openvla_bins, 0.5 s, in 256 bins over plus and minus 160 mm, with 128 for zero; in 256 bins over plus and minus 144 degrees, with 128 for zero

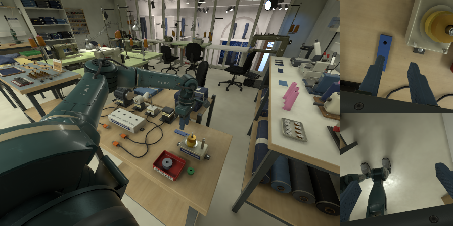R 480 290 141, 0 82 57, 74 38 -55, 110. L 69 56 637, -2 82 57, -53 47 -71, 35. Base. Head 42 35. Camera 500, 0 -82 -57

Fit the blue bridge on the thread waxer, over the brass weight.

128 128 128 128 128 128 255 118 139 167 128 128 128 82 128 128 128 128 128
